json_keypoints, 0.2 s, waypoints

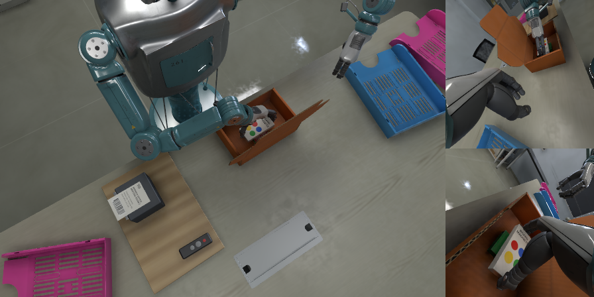R 451 107 790, 22 1 -98, -3 100 0, 96, tips 16 -18 120, 21 111 121, 5 110 123. L 451 431 908, 0 0 -100, -57 82 0, 26, tips 15 -26 124, 21 -67 125, 4 -67 125. Base. Camera 745 -223 1744, -28 18 -94, 53 85 0
{"right": {"points": [424.9, 106.5, 906.8, 452.9, 49.5, 789.6, 449.3, 165.4, 789.7], "thumb": [15.8, -18.1, 119.6], "index": [21.4, 111.3, 121.1], "middle": [4.6, 110.3, 123.2]}, "left": {"points": [451.0, 431.4, 1027.6, 437.8, 449.9, 907.6, 464.2, 412.3, 907.7], "thumb": [15.5, -26.3, 123.9], "index": [21.2, -67.2, 125.5], "middle": [4.2, -67.4, 125.4]}, "base": [0.0, 0.0, 0.000]}

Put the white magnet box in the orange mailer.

{"right": {"points": [423.6, 107.1, 899.3, 452.2, 49.6, 782.5, 449.5, 165.6, 782.4], "thumb": [15.1, -21.4, 117.9], "index": [21.1, 112.4, 120.6], "middle": [4.4, 112.3, 122.4]}, "left": {"points": [450.7, 431.1, 1028.0, 437.6, 449.7, 907.9, 463.9, 412.1, 908.0], "thumb": [15.5, -26.4, 123.9], "index": [20.7, -67.6, 124.9], "middle": [4.1, -68.0, 126.1]}, "base": [-0.2, 0.2, 0.000]}
